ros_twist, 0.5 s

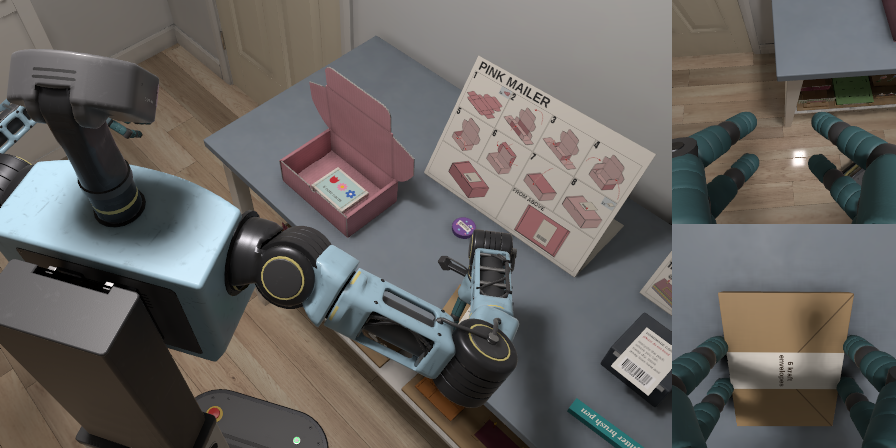R 324 -489 815, 0 0 -100, 96 -29 0, 83, tips 19 -48 131, 19 51 131, -19 51 132, -19 -49 132. L 503 333 967, 49 -34 -81, -58 -82 0, 39, tips 19 28 131, 19 -28 131, -19 -28 131, -19 28 131. Base. Camera -365 -468 1981, 56 22 -80, 31 -95 -4

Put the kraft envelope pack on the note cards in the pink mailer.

right_twist: {linear: {x: 0.001, y: 0.004, z: 0.062}, angular: {x: 0.00, y: 0.00, z: 0.00}}
right_gripper: {position: 0.068}
right_thumb: {thumb_x: 0.000, thumb_y: 0.000, thumb_z: 0.000}
right_index: {index_x: 0.000, index_y: 0.000, index_z: 0.000}
right_middle: {middle_x: 0.000, middle_y: 0.000, middle_z: 0.000}
right_ring: {ring_x: 0.000, ring_y: 0.000, ring_z: 0.000}
left_twist: {linear: {x: 0.000, y: 0.000, z: 0.000}, angular: {x: 0.00, y: 0.00, z: 0.00}}
left_gripper: {position: 0.040}
left_thumb: {thumb_x: 0.000, thumb_y: 0.000, thumb_z: 0.000}
left_index: {index_x: 0.000, index_y: 0.000, index_z: 0.000}
left_middle: {middle_x: 0.000, middle_y: 0.000, middle_z: 0.000}
left_ring: {ring_x: 0.000, ring_y: 0.000, ring_z: 0.000}
cmd_vel: {linear: {x: 0.000, y: 0.000}, angular: {z: 0.000}}
